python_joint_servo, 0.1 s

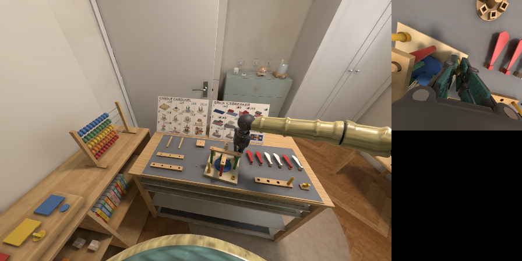R joints 100 34 70 103 94 74 -119, 732 -65 101, 2 1 -100, 12 -99 -1, 9. Torso joints 589. Base. Camera 132 24 700, 76 22 -61, 28 -96 0
arm.servo_j([1.750, 0.589, 1.230, 1.805, 1.647, 1.289, -2.074])
arm.gripper.move(0.009)
torso.move(0.589)
base.move(0.000, 0.000, 0.000)

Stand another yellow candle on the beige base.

arm.servo_j([1.748, 0.589, 1.228, 1.805, 1.644, 1.286, -2.074])
arm.gripper.move(0.022)
